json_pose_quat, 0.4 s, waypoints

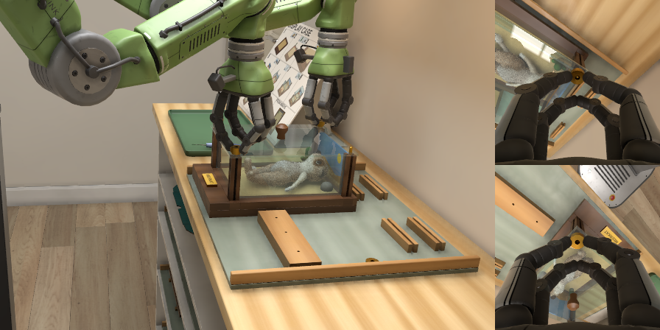R 357 -59 138, 4 4 -100, -67 74 0, 13, tips 18 -14 146, 18 15 146, -18 4 142, -18 -6 143. L 568 77 137, 3 -4 -100, 85 53 0, 12, tips 18 14 145, 18 -14 145, -18 -5 142, -18 5 142. Base. Camera 108 -1015 455, 25 91 -34, 97 -24 7
{"right": {"position": [0.357, -0.059, 0.138], "rotation": [0.025, -0.362, 0.932, 0.012], "gripper": 0.013, "thumb": [0.018, -0.014, 0.146], "index": [0.018, 0.015, 0.146], "middle": [-0.018, 0.004, 0.142], "ring": [-0.018, -0.006, 0.143]}, "left": {"position": [0.568, 0.077, 0.137], "rotation": [0.024, 0.487, 0.873, -0.012], "gripper": 0.012, "thumb": [0.018, 0.014, 0.145], "index": [0.018, -0.014, 0.145], "middle": [-0.018, -0.005, 0.142], "ring": [-0.018, 0.005, 0.142]}, "base": [0.000, 0.000, 0.000]}

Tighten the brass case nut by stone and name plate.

{"right": {"position": [0.361, -0.067, 0.138], "rotation": [0.024, -0.108, 0.994, 0.005], "gripper": 0.000, "thumb": [0.018, 0.009, 0.134], "index": [0.018, -0.019, 0.127], "middle": [-0.018, -0.018, 0.129], "ring": [-0.018, 0.016, 0.130]}, "left": {"position": [0.559, 0.074, 0.139], "rotation": [0.020, 0.706, 0.708, -0.019], "gripper": 0.000, "thumb": [0.018, -0.020, 0.124], "index": [0.018, 0.032, 0.111], "middle": [-0.018, 0.031, 0.114], "ring": [-0.018, -0.031, 0.114]}, "base": [0.001, 0.000, 0.000]}
